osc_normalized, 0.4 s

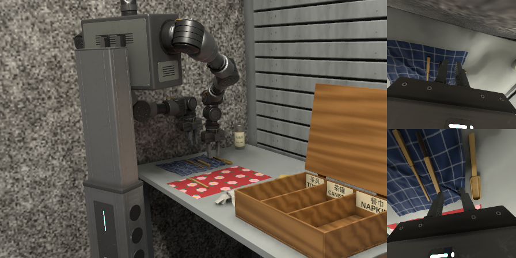R 524 -39 51, 1 2 -100, 90 -43 0, 38. L 579 118 88, 10 -4 -99, 90 -43 11, 18. Base. Camera -1254 -1230 639, 79 58 -21, 58 -81 -6

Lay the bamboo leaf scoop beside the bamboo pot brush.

[0.212, -0.146, -0.002, 0.042, -0.019, 0.001, 0.31, 0.000, 0.000, 0.000, 0.000, 0.000, 0.000, 0.67, 0.000, 0.000, 0.000]
